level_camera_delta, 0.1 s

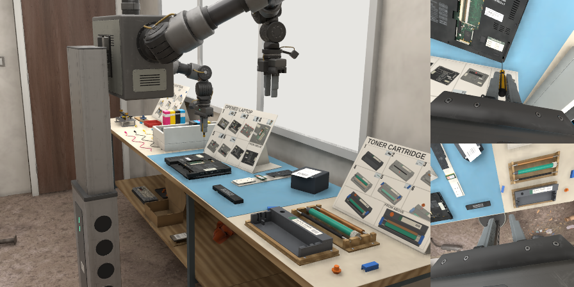R 195 216 1612, 0 100 0, 48 0 -88, 30. L -57 498 2321, 0 100 0, -55 0 83, 14. Base. Camera 1457, 0 24 97, 100 0 0

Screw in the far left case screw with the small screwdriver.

R500500500 L499504500500489500486 B500500500
